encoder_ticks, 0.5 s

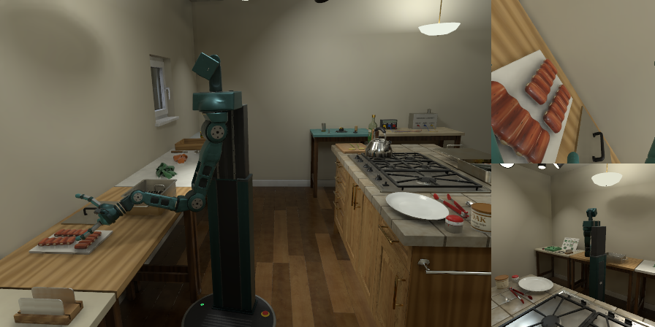R joints 54 13 97 16 -49 56, 398 -505 126, 18 -97 -17, -83 -25 50, 148, tips 0 -103 139, 90 52 140, -90 52 140. Torso joints 692. Base. Camera 1511 522 685, -94 -25 -24, -25 97 -3
2663,2198,3157,2228,1487,2684,148,0,-103,139,90,52,140,-90,52,140,692,0,0,2048

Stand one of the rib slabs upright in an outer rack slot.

2664,2184,3041,2271,1610,2625,148,0,-102,141,88,51,141,-88,51,141,692,0,0,2048
